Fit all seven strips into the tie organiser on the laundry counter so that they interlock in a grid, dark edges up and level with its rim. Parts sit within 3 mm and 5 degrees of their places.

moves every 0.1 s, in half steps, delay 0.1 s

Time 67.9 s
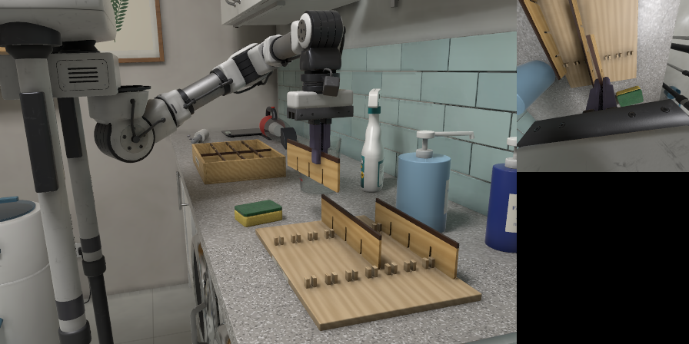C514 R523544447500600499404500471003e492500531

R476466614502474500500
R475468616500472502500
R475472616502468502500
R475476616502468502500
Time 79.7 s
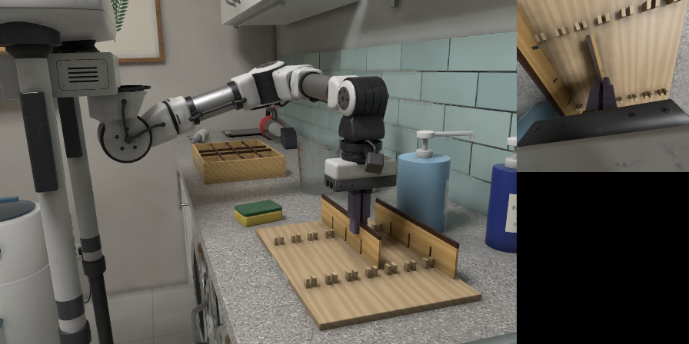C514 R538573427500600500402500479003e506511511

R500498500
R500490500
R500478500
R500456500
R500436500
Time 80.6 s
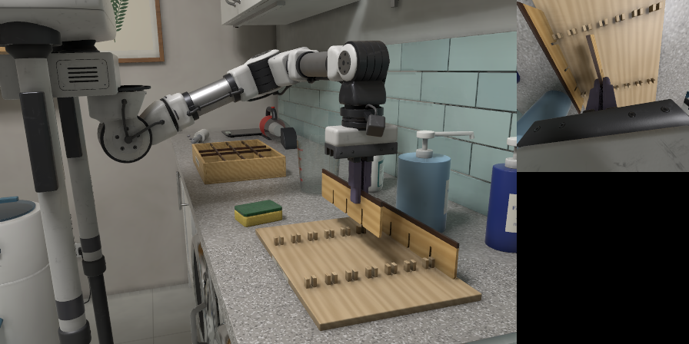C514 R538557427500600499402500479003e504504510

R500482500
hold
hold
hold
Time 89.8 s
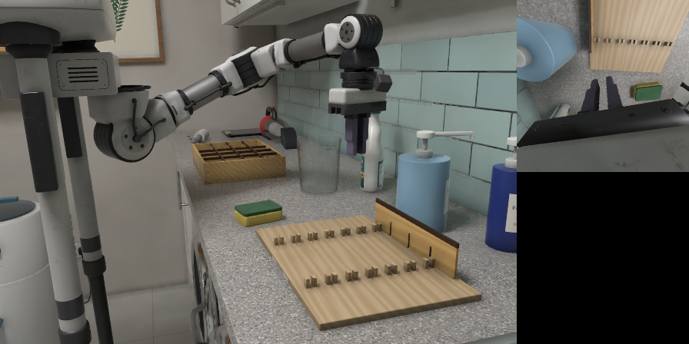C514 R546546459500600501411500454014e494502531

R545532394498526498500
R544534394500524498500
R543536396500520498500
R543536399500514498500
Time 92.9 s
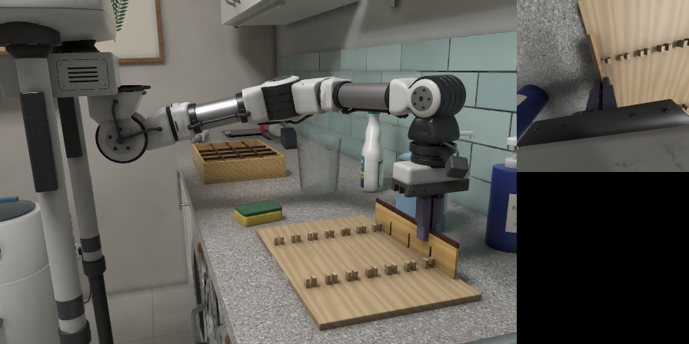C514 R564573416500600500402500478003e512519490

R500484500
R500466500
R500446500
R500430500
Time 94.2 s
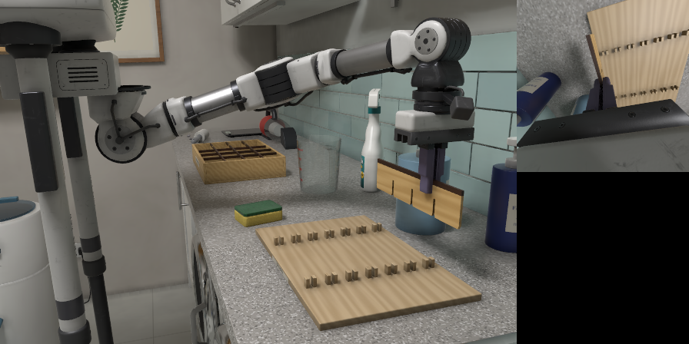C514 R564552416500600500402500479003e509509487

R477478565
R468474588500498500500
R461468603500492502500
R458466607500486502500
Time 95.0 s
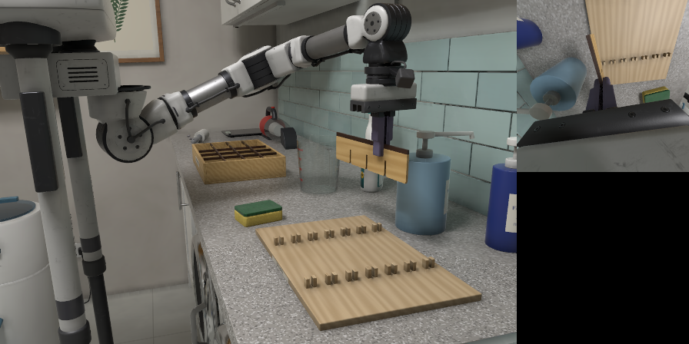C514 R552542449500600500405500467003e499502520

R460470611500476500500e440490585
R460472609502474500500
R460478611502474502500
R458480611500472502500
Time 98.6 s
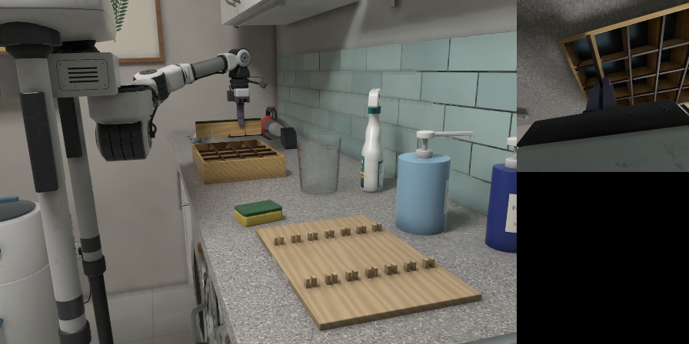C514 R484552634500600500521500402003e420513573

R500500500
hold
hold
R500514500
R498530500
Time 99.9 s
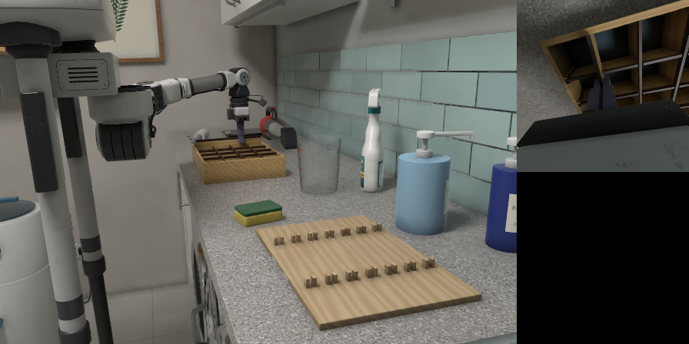C514 R484569634500600500521500402003e417521575

R500532500
R500522500
hold
hold
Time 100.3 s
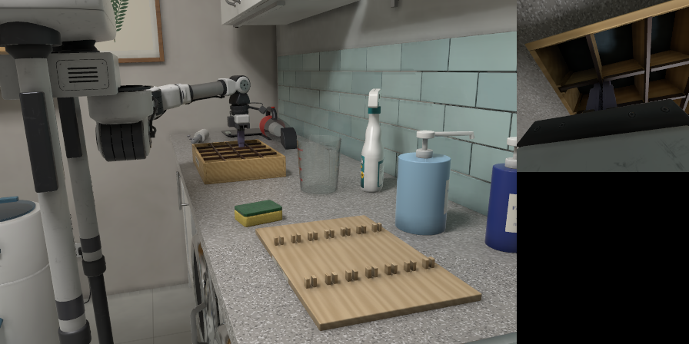C514 R484574634500600500521500402003e416524575

R500508500500500500513
hold
hold
hold
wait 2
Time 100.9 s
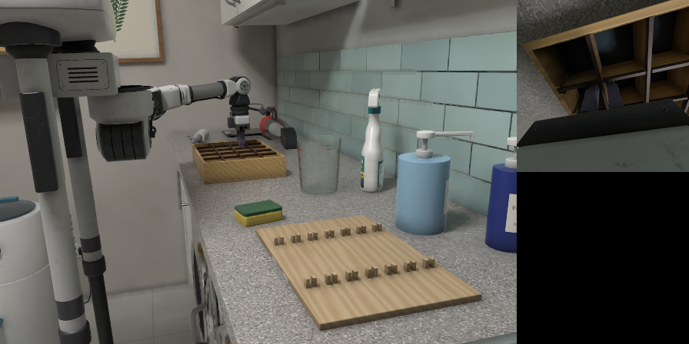C514 R484576634500600500521500402016e415525575

R500496500
R500486500
R500468500500500500540
R500440498500500500540
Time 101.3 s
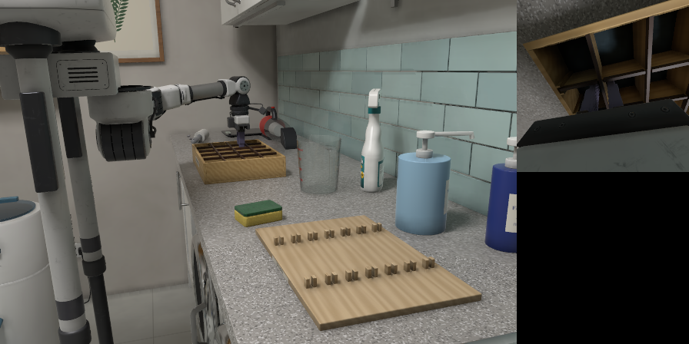C514 R484575634500600500521500402016e415524575

R499414494500500500540
R497400483500500500540
R493400470500500502540
R491404456500500502540
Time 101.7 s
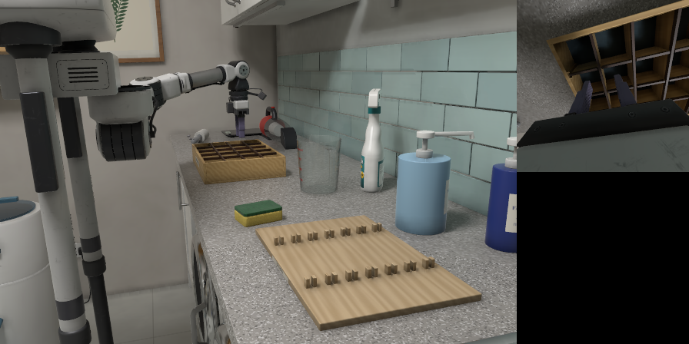C514 R483557632500600500521500402056e416514573

R490410448500500500540
R488420447500500500533
R489434456
R493454468
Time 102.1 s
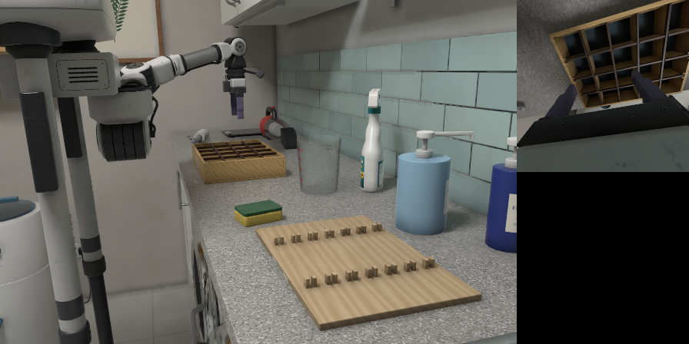C514 R481541623500600501521501402106e412507571

R497472479
R498488489498500500500
hold
hold
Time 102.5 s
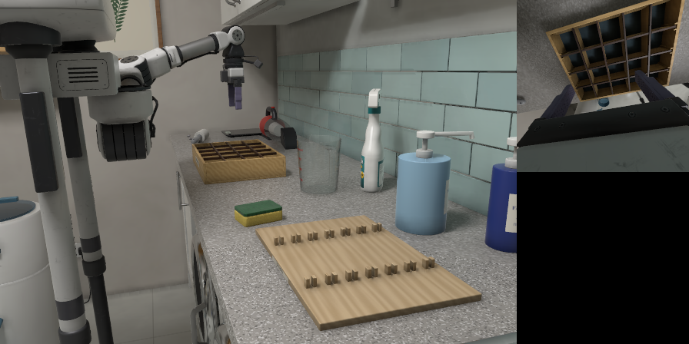C514 R480534618500600500521500402110e410504569

hold
hold
hold
hold
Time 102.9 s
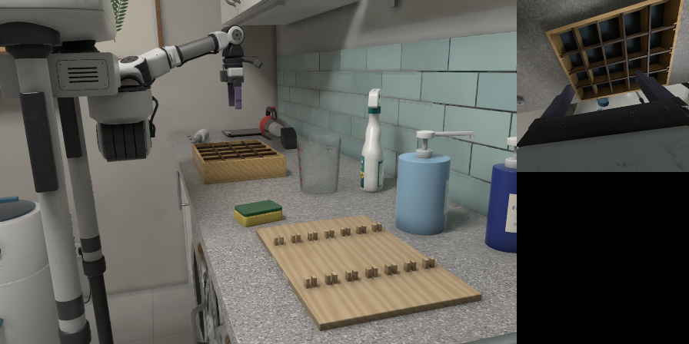C514 R480534618500600500521500402110e410504569

hold
hold
hold
hold
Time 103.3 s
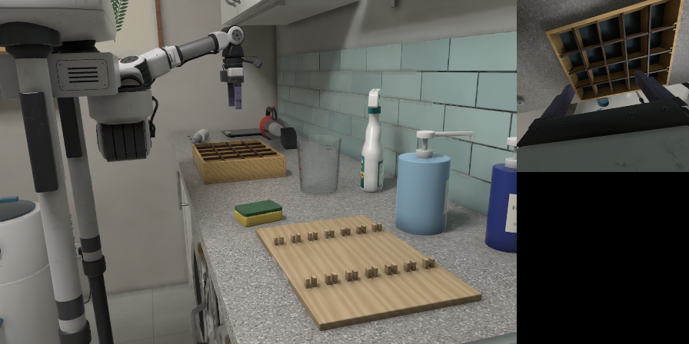C514 R480534618500600500521500402110e410504569

done
